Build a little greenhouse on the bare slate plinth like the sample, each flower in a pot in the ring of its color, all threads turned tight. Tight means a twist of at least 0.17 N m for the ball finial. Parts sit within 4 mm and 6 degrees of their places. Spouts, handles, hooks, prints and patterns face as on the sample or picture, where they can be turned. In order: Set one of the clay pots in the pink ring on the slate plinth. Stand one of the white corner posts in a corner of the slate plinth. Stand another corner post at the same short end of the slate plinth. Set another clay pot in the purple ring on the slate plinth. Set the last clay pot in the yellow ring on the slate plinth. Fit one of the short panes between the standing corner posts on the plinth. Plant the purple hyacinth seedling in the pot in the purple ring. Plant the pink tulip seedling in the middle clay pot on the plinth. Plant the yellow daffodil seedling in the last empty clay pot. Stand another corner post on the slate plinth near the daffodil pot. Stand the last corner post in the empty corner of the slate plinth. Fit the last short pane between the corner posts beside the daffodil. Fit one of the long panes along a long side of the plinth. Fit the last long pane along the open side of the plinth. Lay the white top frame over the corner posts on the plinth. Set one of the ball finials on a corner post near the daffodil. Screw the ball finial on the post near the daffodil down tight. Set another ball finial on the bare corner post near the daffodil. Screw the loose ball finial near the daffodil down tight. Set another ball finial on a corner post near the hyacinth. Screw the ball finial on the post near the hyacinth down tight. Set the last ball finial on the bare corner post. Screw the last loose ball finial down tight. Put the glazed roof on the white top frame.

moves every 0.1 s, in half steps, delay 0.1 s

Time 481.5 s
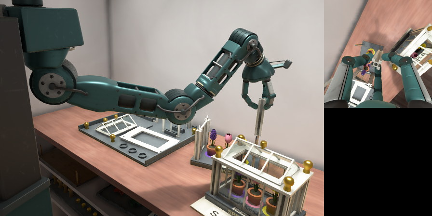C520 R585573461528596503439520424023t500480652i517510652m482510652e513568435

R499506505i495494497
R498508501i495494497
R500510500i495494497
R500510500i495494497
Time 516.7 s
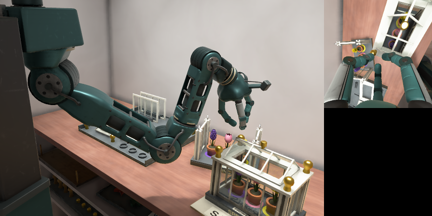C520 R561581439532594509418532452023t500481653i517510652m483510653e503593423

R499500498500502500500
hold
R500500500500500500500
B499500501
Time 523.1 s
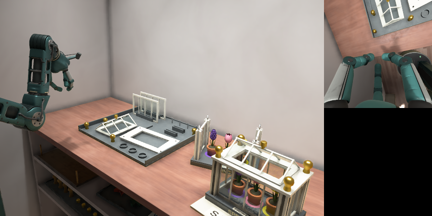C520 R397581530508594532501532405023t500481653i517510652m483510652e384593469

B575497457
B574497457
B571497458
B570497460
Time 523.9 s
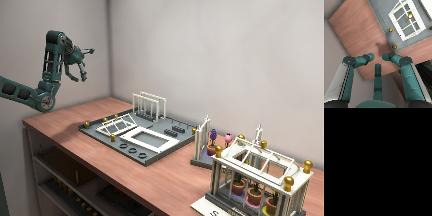C520 R403581572515594529478532408023t500481653i517510652m483510652e375593516

B552498470
B548498473
B543499476
B539499479
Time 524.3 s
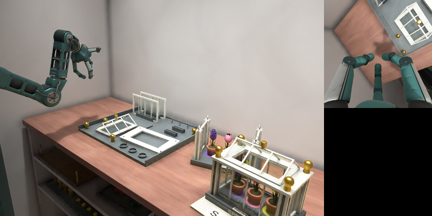C520 R408581586518594528470532410023t500481653i517510652m483510652e375593534

B533499482
R499500498 B528499484
B523499489
B517500492
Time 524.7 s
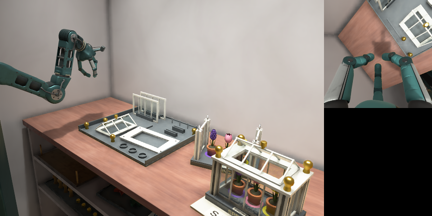C520 R411581595519595527465532412023t500481653i517510652m483510652e376593545

B511500495
B505500496
B502500493
B500500484
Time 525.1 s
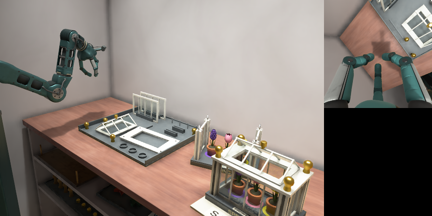C520 R411581599519594526465532412023t500481653i517510652m483510652e375593550

B500500471
R502500499 B500500458
B500500447
R503500498 B500500438
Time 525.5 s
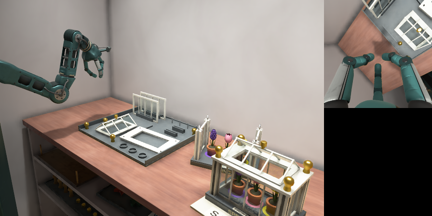C520 R421581590522594525457532416023t500481653i517510652m483510652e380593546

B500500431
B500500426
B499500423
B499500420
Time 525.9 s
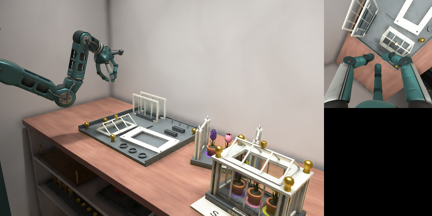C520 R442581569526594520441532426023t500481653i517510652m483510652e392593535

B500500420
B500500423
B500500429
B500500437
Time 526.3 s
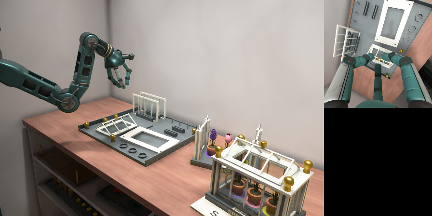C520 R459581541530594513425532442023t500481653i517510652m483510652e403593519

B500499445
B499499456
B499499467
R498500501 B500499480
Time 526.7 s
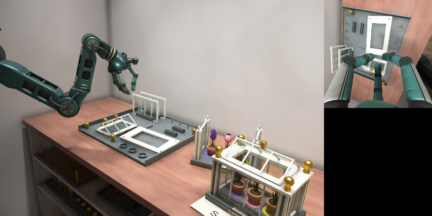C520 R466581520532594509417532453023t500481653i517510652m483510652e408593506

R498500504 B500499491
R499500505
hold
hold
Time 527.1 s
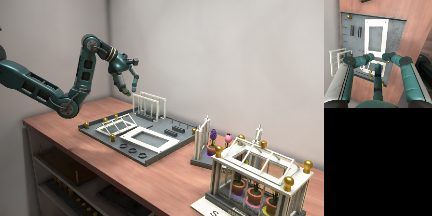C520 R467581517532594508416532456023t500481653i517510652m483510652e409593503

hold
R502504511500498500500 B500500500
R504508526498496501500
R506514545497494502500
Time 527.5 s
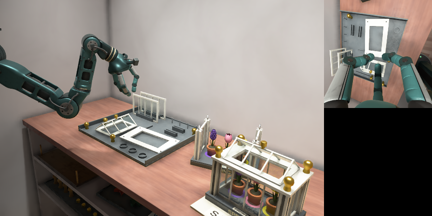C520 R467581519532595508417532455023t500481653i517510652m483510652e408593504

R509518565497494502500
R510524583495492503500
R513528595495488503500
R515530601495488503500
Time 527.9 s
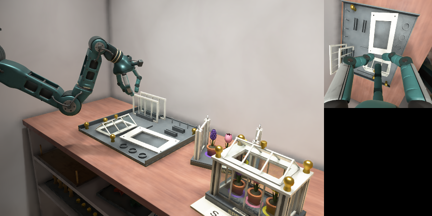C520 R469586533529596507419528449023t500481653i517510652m483510652e407593512

R515530601495488503500
R514530599495488503500
R514530599495488503500
R515528601495488503500
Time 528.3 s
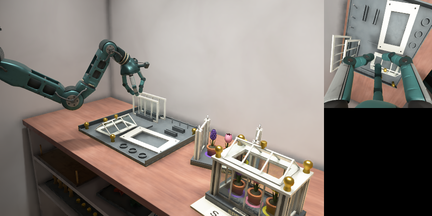C520 R472592554525597505423523441023t500481653i517510652m483510652e405592524

R515528601495486503500
R515530601495486503500
R515530598495488503500
R513526590497490502500
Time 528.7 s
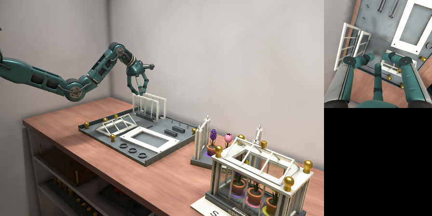C520 R475599575522598503428518433023t500481653i517510652m483510652e404586535

R512522582497490502500
R510518566498492501500
R509514553498494501500
R507510535500496500500
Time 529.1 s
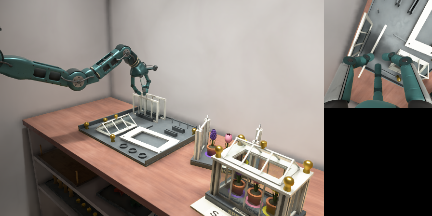C520 R477604591520598501432514428023t500481653i517510652m483510652e404576543

R505504523500496500500
hold
R500500504
hold
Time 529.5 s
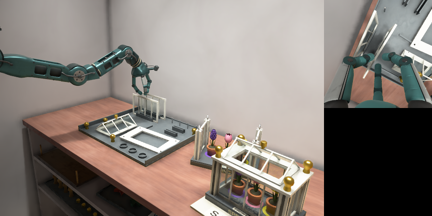C520 R478604595519598501434514426023t500481653i517510652m483510652e404571546

hold
hold
R502510499
R502522499
R500540500500502500500
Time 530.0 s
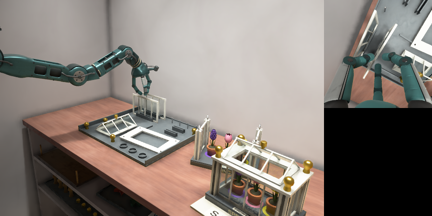C520 R478605596519598501434514426023t500481653i517510652m483510652e404572546

R500550500
R500552500
R500546500
R500532500
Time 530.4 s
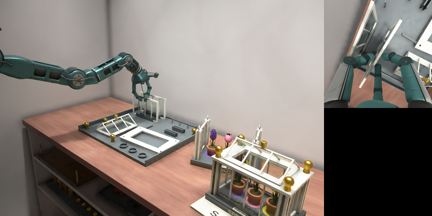C520 R479615595519598501433514427023t500481653i517510652m483510652e403576545

R500520500
R500508500
hold
hold
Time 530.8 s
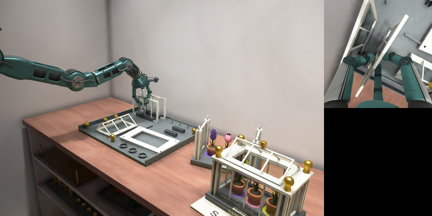C520 R479620595519598501433514427023t500481653i517510652m483510652e402577545

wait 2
Rt500505500i496498500m504497500
hold
Rt500505500i496498500m504497500
Rt500505500i496497500m505497500
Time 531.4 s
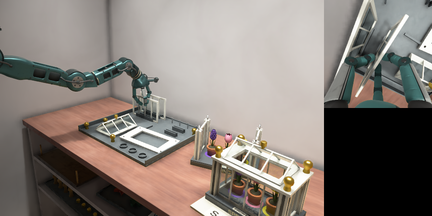C520 R479620595519598501433514427017t500484653i515509653m485508653e402577545

Rt500505500i496497500m505497500
Rt500500499i495497500m505497500
Ri500500499m506496499
Rt500500499m507496499
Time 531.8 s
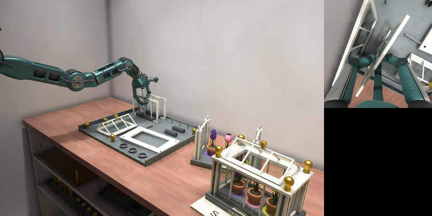C520 R479620595519598501433514427010t500486653i511507653m489507654e402577545

Rt500503499i497498499m504498498
Rt500507497i492495497m507496495
Rt500511495i487493494m511494492
Rt500512494i488493493m513493491
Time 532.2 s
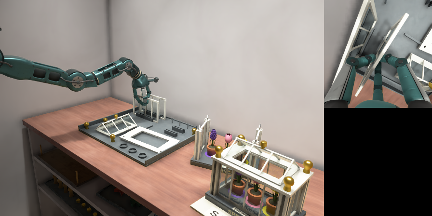C520 R479620595519598501433514427006t500485653i508505652m492505653e402577545

R500492500i491495495m511493493
R500478500i491495494
R500458493502502499500
R498440478502504499500
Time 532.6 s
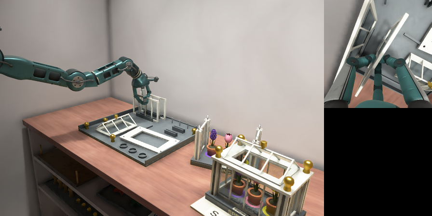C520 R479618595519598501433514427003t500486653i506504651m493504652e403577545

R498440450500508500500
R498452419500514500500
R496470397500518500500
R495480388498520501500
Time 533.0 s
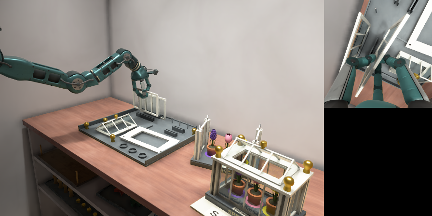C520 R478607586520598501429515431003t500486652i506504651m493504652e403580541

R496484385498522501500
R498484384498522501500
R495484384499522503500i490494494m510494494
R495484384499522503500
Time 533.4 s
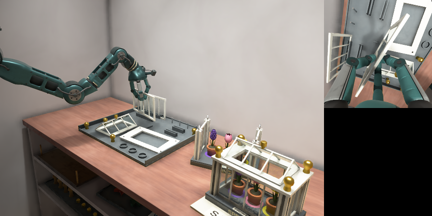C520 R477603562520598498420515442003t500486652i506504651m493504652e404589531

R495484384498522501500
R497484383498522501500
R498484384498522501500
R496484385498520501500
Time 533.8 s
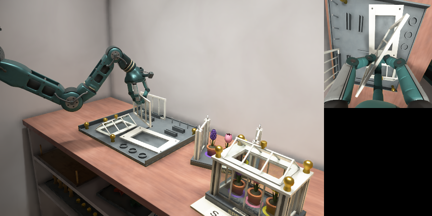C520 R476599538519598495411515456003t500486652i506504651m493504652e406593520

R496484385500520500500
R496482385500522500500
R496482385500522500500m509494495
R496482385498522501500
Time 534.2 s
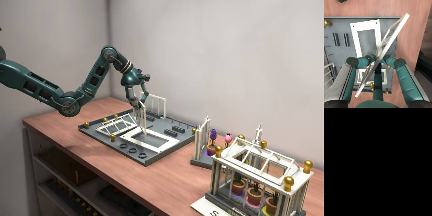C520 R475596514518598492406514470003t500486652i506504651m493504652e408594508

R496484385498520501500
R496482385498520501500
R496482385500522500500
R496482385500522500500i490493493m509494494
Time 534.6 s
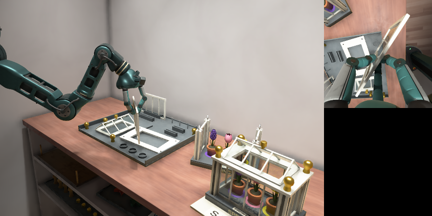C520 R474593489516598489402514485003t500486652i506504651m493504652e409592495

R496484385500520500500
R496484385498520501500
R496482385498522501500
R494482387499522498500
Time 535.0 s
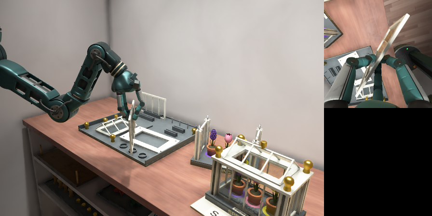C520 R473590465513598487401513500003t500486653i506504651m493504652e410588482

R494482387499522498500
R496482385500520500500i490493493m508494495
R496480385500520500500i490493493m508494495
R497482387499520498500i490493493m508494495
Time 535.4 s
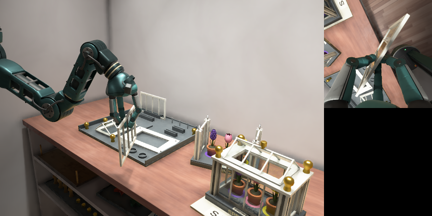C520 R472586441511598485402513515003t500486652i506504651m493504652e409582469

R496484390497520499500i490493493m508494495
R497484394497520499500i490492493m508494495
R495486407499518498500i490492493m508494495
R496488425499514498500i490492493m508494495
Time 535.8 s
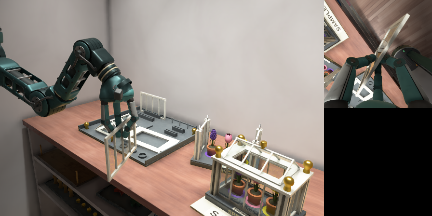C520 R472583417509598483405513529003t500486653i506503651m493504652e408572457

R497490445500510500500i490492493m508494495
R500492465500506500500i490492492m508494495
R500496481499504498500i490492492m508494495
R499498494i490492492m508494495
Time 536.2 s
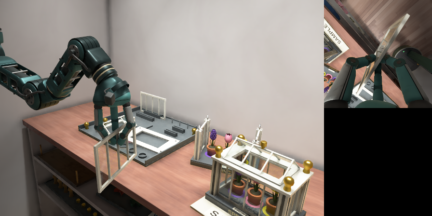C520 R471581405507598483408513537003t500486652i506503651m493504652e406565451

Ri490492493m507494496
Ri490492493m507494496
Ri490492493m507494495
Ri490492493m508494495 B500500502
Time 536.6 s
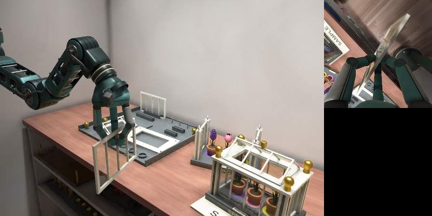C520 R471581404508598483408514538003t500486652i506503651m493504652e406565451

Ri490492493m508494495 B500500507
Ri490492492m507494495 B499500515
Ri490492492m507494495 B499500524
R501498502i490492492m507494495 B499500532
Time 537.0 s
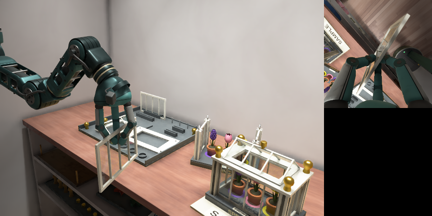C520 R472581406508598483408514536003t500486652i506503650m493504652e407565452

R502498503i490492493m507494496 B499500539
Ri490492493m507494496 B498500546
Ri490492493m507494496 B497500553
Ri490492492m507494495 B497500559
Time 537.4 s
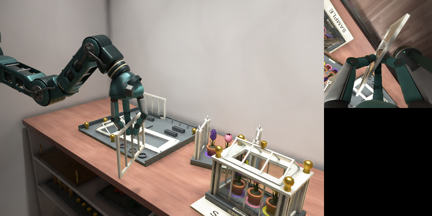C520 R480581422510598484404514526003t500486652i506503650m493504652e409565461

R498498501i490492492m507494495 B497500565
Ri490492492m507494495 B497500569
R499500503i490492493m507494496 B497500575
Ri490492493m507494496 B497500578
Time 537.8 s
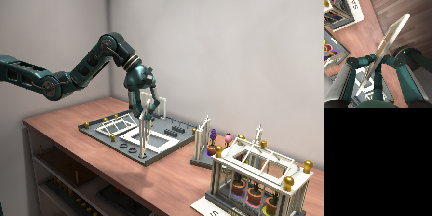C520 R487581450513598486401514508003t500486652i506503650m493504652e411565475

Ri490491493m507494496 B497500582
R498498501i490491492m507494495 B497500584
Ri490491492m507494495 B496500586
Ri490491492m507494495 B496500587
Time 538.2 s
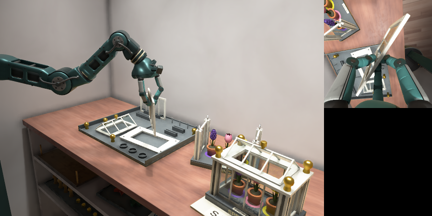C520 R490581487516598489402514484003t500486653i506503650m493504652e410565494

Ri490491493m507494496 B496500587
Ri490491493m507494496 B497500586
Ri490491492m507494495 B497500584
Ri490491492m507494495 B497500583
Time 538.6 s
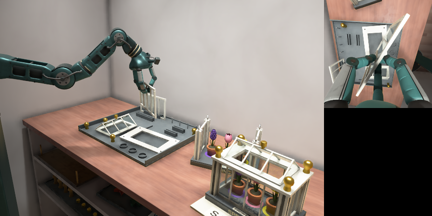C520 R482581526518598493409514460003t500486653i506503650m493504652e403565512

Ri490491492m507494495 B496500580
Ri490491492m507494495 B496500576
Ri490491492m507494495 B497500571
Ri490491492m507494495 B497500566
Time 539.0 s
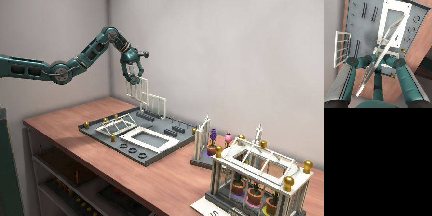C520 R467581560519598498421514440003t500486653i506503650m493504652e394565528

Rt500511495i490492493m511493493 B497500561
Ri490492493 B498500555
R501498497i490492493 B498500548
Ri490492493 B498500540
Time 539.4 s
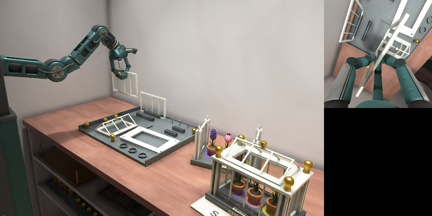C520 R450581582519598501433514427002t500486653i506503650m493504652e384565538

Ri490492493 B498500533
R503500498i490492493 B499500525
Ri490492493 B499500518
R501498497i490492493 B500500509
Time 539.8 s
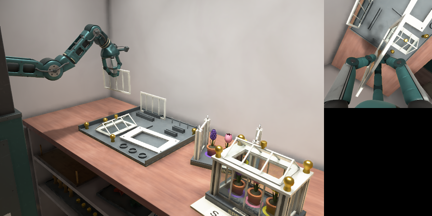C520 R439581594519598503441514421002t500486653i506503650m493504652e377565542

Ri490492493 B499500503
Ri490492493 B494500499
Ri490492493 B486500499
R503500498i490492493 B479500500
